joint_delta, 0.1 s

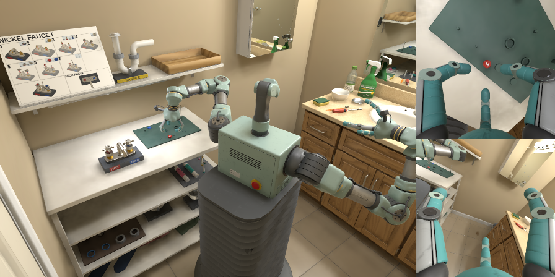R joints 41 46 19 117 -90 100 -133, 398 -250 293, 29 95 -9, 95 -30 -4, 142, tips 0 -82 147, 71 41 147, -71 41 147. L joints 102 33 72 134 -53 -109 105, 63 591 77, 2 29 -96, 51 82 26, 58, tips 0 37 138, 32 -18 139, -32 -19 138. Torso joints 248. Base. Camera -793 -466 861, 63 56 -54, 66 -75 -1

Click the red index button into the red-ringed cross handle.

L488494541497516527518501t500500500i500500500m500500500 B500500500
